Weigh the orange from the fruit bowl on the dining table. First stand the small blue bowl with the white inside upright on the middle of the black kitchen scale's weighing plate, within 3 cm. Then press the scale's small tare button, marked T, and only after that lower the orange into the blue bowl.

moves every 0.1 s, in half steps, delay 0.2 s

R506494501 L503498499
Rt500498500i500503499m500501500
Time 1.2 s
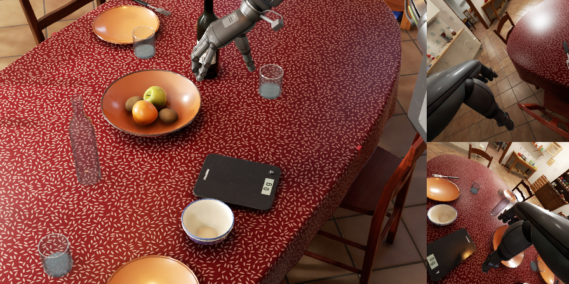C544 R510783605500600500403500475114t518487647i525624648m505625649r485625645l467623622e589677655 L489805385500600500597500525114t518513647i525376648m505376649r485375645l467377622e591788394

Rt500490496i500512494m500507496r500503498l500501499
Rt499481490i500521487m500517489r500512493l499507496
Rt501475483i500524481m500524482r500523485l498516488
Rt501480484i500519482m500523482r500523483l498521483
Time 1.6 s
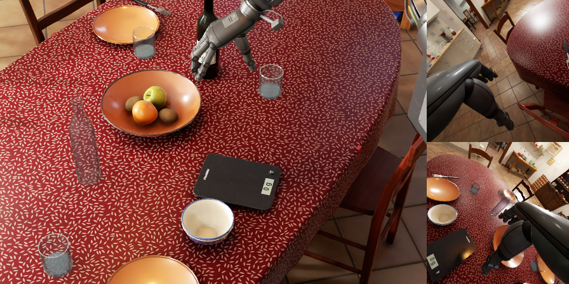C544 R510782605500600500403500475114t518481645i525630646m505629647r485627644l467622623e589676655 L489805385500600500597500525114t518513647i525376648m505376649r485375645l467377622e591788394

Rt500488488i500510489m500513488r500514488l498519482
Rt497495494i500505495m500506494r500506493
Rt499498497r500505495l499505494
Rt500500499i500499500m500500501r500501499
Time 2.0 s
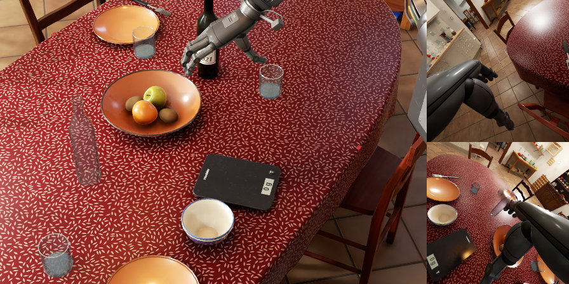C544 R510782605500600500403500475114t518457627i525653627m505654627r485651626l464645604e589676655 L489804385500600500597500525114t518513647i525376648m505376649r485375645l467377622e591788394

R503496499501502503500t501504503i500495504m500495504r500495505l502495506
R502502492501504503500t501507507i500492507m500492507r500490509
R503510479500502500500t501510510i500490510m500490509r500489510l502495506
R507514472t501511509i500490509m500490509r500495504l501495505
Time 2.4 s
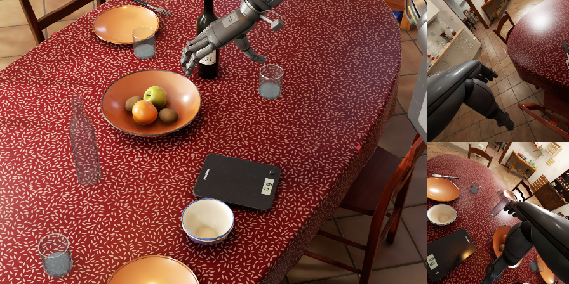C544 R510783605499600500403500476114t517459627i525651628m505652629r485650627l465644605e589677655 L489805385500600500597500525114t518513647i525376648m505376649r485375645l467377622e591788394

R505516467500502500500t501507505i500498501m500498501r500498502l501498502
R499520460500504500500t500497498i500499500m500499500r500498501l500499501
R495526451500506500500t500499499i500498501m500498502l500499501
R495530446500506500500i500497503
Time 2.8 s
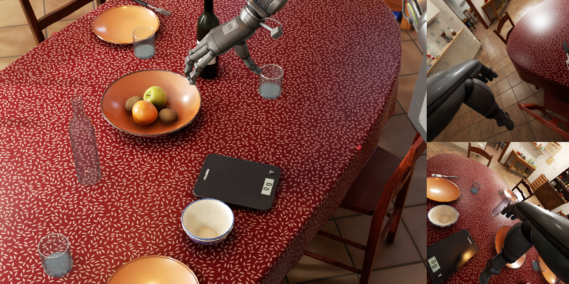C544 R510785601500600500403500478114t518470637i525642636m505643636r485643633l467639610e597699660 L489804386500600500597500525114t518513647i525376648m505376649r485375645l467377622e591788394

R495534446500506500500t500503501
R495536442499506502500t500502501
R493540437499508502500
R491542431500508500500
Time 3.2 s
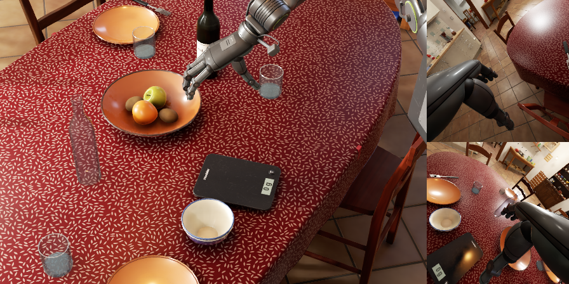C544 R508791592500600500402500481114t518469636i525640638m505641639r485641634l467638611e598729657 L489805385500600500597500525114t518513647i525376648m505376649r485375645l467377622e591788394

R491544427502508501500
R490546424502508501500t500499500i500498501m500498500
R491548422502510501500t500506503i500493503m500496501
R490550420500510500500t499497499i500501500m500501500
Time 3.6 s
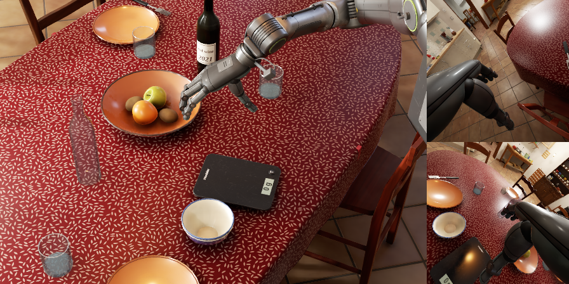C544 R506799581500600500401500486114t518470637i525640638m505640639r485641634l467638611e596759643 L489804385500600500597500525114t518513647i525376648m505376649r485375645l467377622e591788394

R490552415500510500500t499500500i500503499m500502500
R490556411500510500500t499500500i500501500m500501500
R489558408502510501500t500501500i500501499m500500499
R489560408502512501500
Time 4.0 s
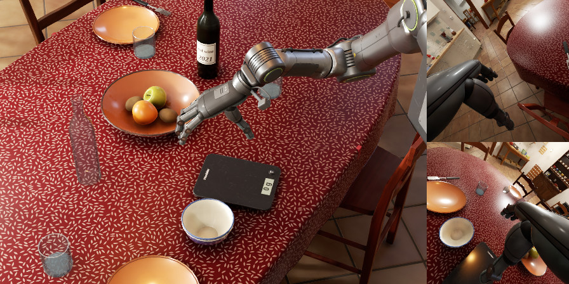C544 R504809567500600499400500492114t518471638i525639639m505640639r485641634l467638611e595785619 L489804385500600500597500525114t518513647i525376648m505376649r485375645l467377622e591788394

R487570407502512501500m500501500
R489582408500512500500
R490594424
R495600446501506503500 L503498499
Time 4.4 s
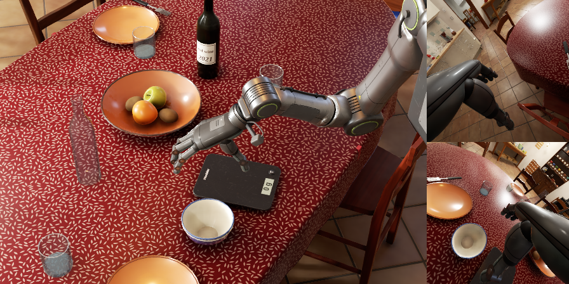C544 R502820551500600500400500499114t518472637i525640638m505640639r485641634l467638611e597801589 L489805385500600500597500525114t518513647i525376648m505376649r485375645l467377622e591788394

R498588472
R501570489
R502540501
hold
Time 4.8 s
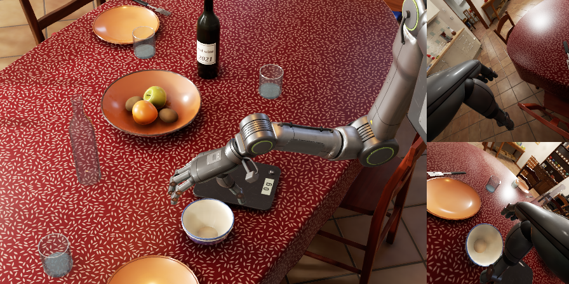C544 R500837541500600500400500503114t518471637i525640638m505641639r485641634l467638611e603807568 L489805385500600500597500525114t518513647i525376648m505376649r485375645l467377622e591788394

hold
hold
R502498501500500500500
R502500501
R502516501
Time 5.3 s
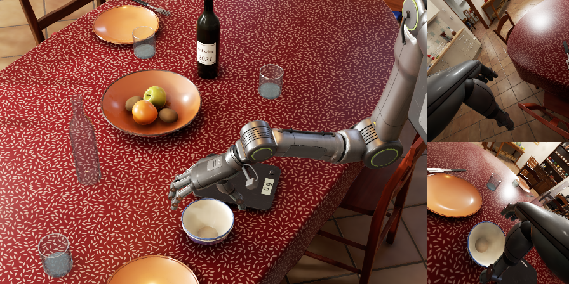C544 R500840541499600500400499503114t518471637i525640638m505641639r485641634l467638611e606808567 L489805385500600500597500525114t518513647i525376648m505376649r485375645l467377622e591788394

R502536501
R502556501
R502566501t500501501i500499501m500498501r500499501l500498502
R502562501t500505503i500495503m500494503r500496503l500495505
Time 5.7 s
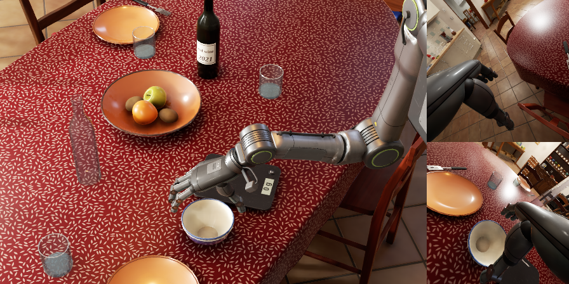C544 R500844541500600500400500503114t518471637i525640638m505641639r485641634l467638611e606808567 L489805385500600500597500525114t518513647i525376648m505376649r485375645l467377622e591788394

R504552502t500508506i500492506m500491506r500493506l500492507
R504530502t500510507i500490507m500490507r500490507l500490507
R504514502500500500500t500507504i500489507m500489507r500489507l500490507
Rt500499499i500493504m500489504r500489504l500492505
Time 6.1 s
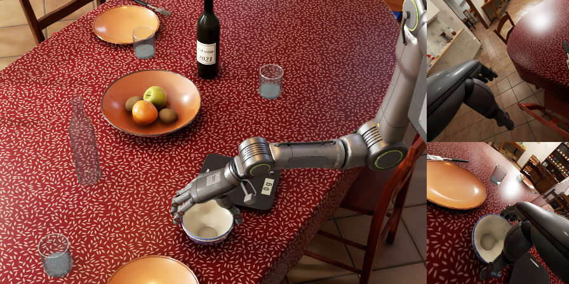C544 R500855541500600500400500503114t518477642i525634643m505633644r485636639l466631617e608808566 L489805385500600500597500525114t518513647i525376648m505376649r485375645l467377622e591788394

Rt500492493i500498500m500494501r500494502l500495503
Ri500497500m500495500r500495501
R504504502i500499499m500495500r500495500l500496502
Rm500494501r500494500l500496502
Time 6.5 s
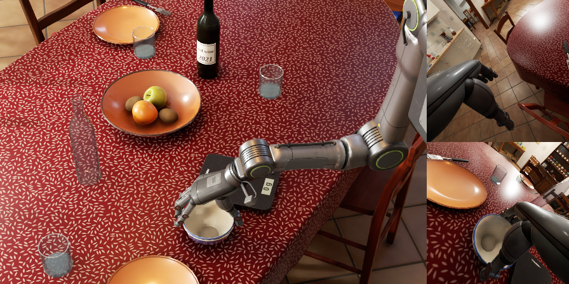C544 R500855541499600500400499503114t518473639i525631645m505622649r485624644l467620624e609808566 L489805385500600500597500525114t518513647i525376648m505376649r485375645l467377622e591788394

Ri500502498m500495500r500495500
Rt501500500i500502498m500495500r500494500l500498501
Ri500502498m500495500r500494500l500496502
Rt501503502i500493503m500499500r500499500l500501500
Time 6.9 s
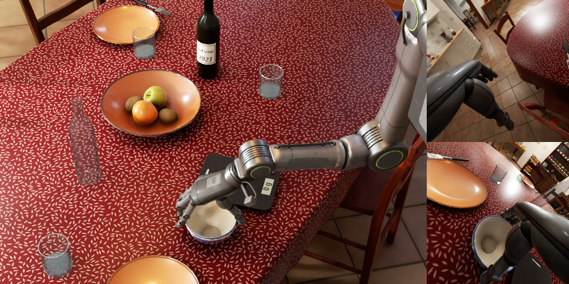C544 R500856541500600500400500503114t517469636i525629647m505616649r485617645l467615626e609808566 L489805385500600500597500525114t518513647i525376648m505376649r485375645l467377622e591788394

Rt500510505i500490504m500498500
Rt500517507i499487504m500496500
Rt500520508m500495500
Ri499490503
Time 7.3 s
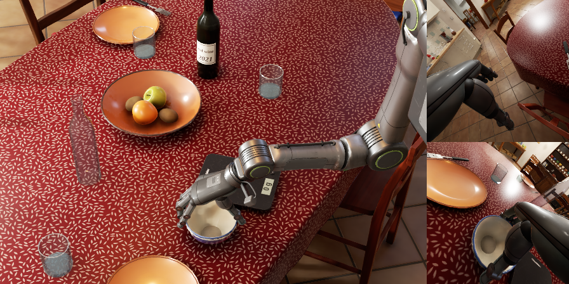C544 R500856542500600500400500503114t517469636i526625648m505615649r485615645l467614627e608808566 L489805385500600500597500525114t518513647i525376648m505376649r485375645l467377622e591788394

Rt501518508
hold
Rt500517508
hold
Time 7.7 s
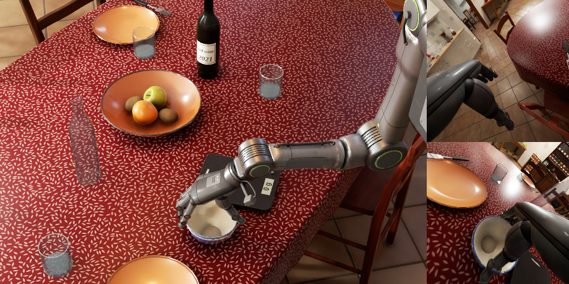C544 R500855541501600500400501503114t518471636i525624648m505614649r485615645l467614627e608808566 L489805385500600500597500525114t518513647i525376648m505376649r485375645l467377622e591788394

R501502503
R503484504
R504458506498496504500
R510430525500492504500t498517507i500493502m501495500
R518416551500488504500t500511505i500493502m500498500
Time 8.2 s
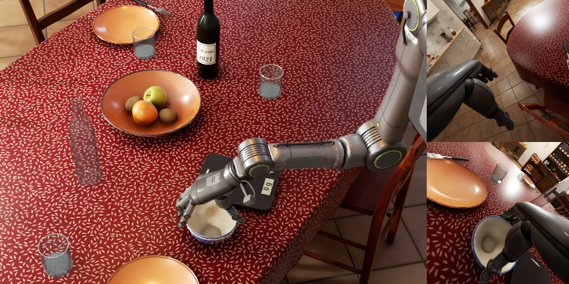C544 R500855541502600500400502503114t518472637i525623649m505614649r485615645l467614627e608808566 L489805385500600500597500525114t518513647i525376648m505376649r485375645l467377622e591788394

R530432585499488502500t501504501m500499500
R538460611499488502500
R538484611500490500500
R524494574t500478491i500508498m500498500r500498500l500498501
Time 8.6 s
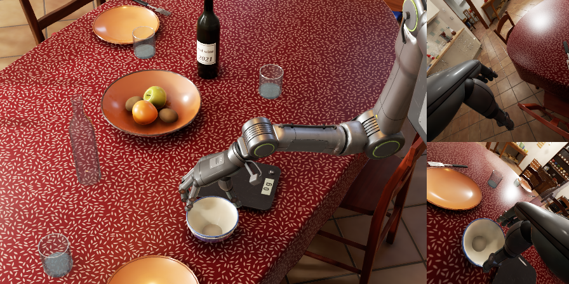C544 R503843549499600500400499497106t518488644i525613652m505610649r485615645l467614627e609806577 L489805385500600500597500525114t518513647i525376648m505376649r485375645l467377622e591788394

R511498532498496499500t500481493i500505498m500495500r500495500l500495502
Rt500485494i500503498m500495500r500495500
R501498498t500497498i500499499m500495500r500495500l500496501
Ri500498499m500495500r500495500l500496501
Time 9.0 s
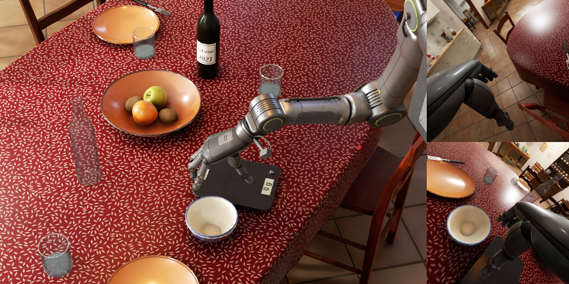C544 R507841563499600500400499493114t518473639i525618650m505608649r485613645l467612628e613800596 L489804386500600500597500525114t518513647i525376648m505376649r485375645l467377622e591788394

Rt500502500i500496500m500495500r500495500l500494501
Rt500504503i500496500m500495500r500495500l500493501
Rt500505503i500495500m500495500r500495500l500494500
Ri500496500m500495500r500495500l500495500
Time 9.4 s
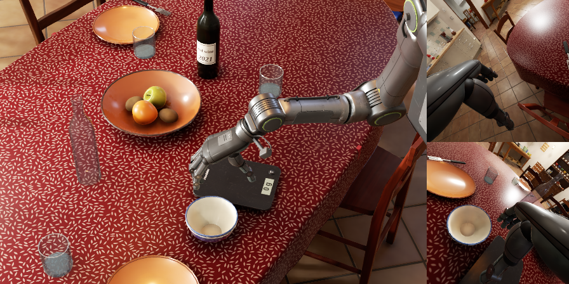C544 R507841563500600500400500492114t518471637i525615649m505601649r485606644l467605630e612800597 L489805385500600500597500525114t518513647i525376648m505376649r485375645l467377622e591788394

Ri500496500m500495500r500495500l500496500
Ri500495500m500495500r500495500l500495500
Rm500495500r500495500l500495500
Ri500495500m500495500r500495500l500495500
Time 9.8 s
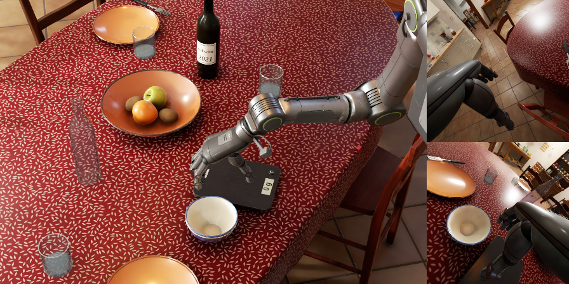C544 R507841563500600500400500492109t518475640i525609649m505595649r485600644l467598630e612800597 L489805385500600500597500525114t518513647i525376648m505376649r485375645l467377622e591788394

Rt500501501i500495500m500495500r500495500l500495500
Rt500497498i500495500m500495500r500495500l500495500
Rt500496497i500495500m500495500r500495500l500495500
Ri500495500m500495500r500495500l500495500
